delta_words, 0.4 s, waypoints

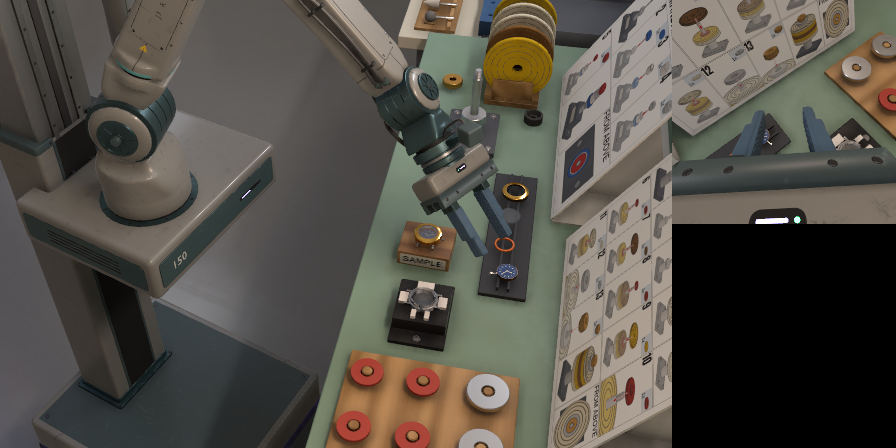R 195 825 839, 50 68 -53, -73 1 -68, 42. Camera 1823, -1 69 73, 100 2 0

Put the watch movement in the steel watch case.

R right 40 down 53 away 36 cw 5 tipleft 1
